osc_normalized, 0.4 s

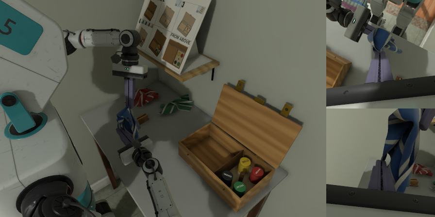R 336 118 160, 0 100 -7, 100 0 0, 2. L 403 116 271, -28 -20 -94, -58 81 0, 2. Base. Camera 143 -538 818, 41 65 -64, 82 -58 -5

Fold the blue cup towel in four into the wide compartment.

[0.008, -0.020, 0.012, -0.025, 0.002, 0.000, 1.00, -0.001, 0.001, -0.002, 0.000, 0.000, 0.030, 0.99, 0.000, 0.000, 0.000]
